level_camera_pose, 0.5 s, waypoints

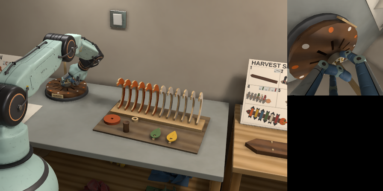R -365 773 1625, -59 76 26, -70 -65 29, 45, tips 0 28 102, 19 12 149, -40 13 152. Base. Camera 831, 1 45 89, 100 -3 0
R409693656441576526430435529045t500500500i500500500m500500500 B500500500

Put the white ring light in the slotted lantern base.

R410693646437577515426436518019i491496496m531495493
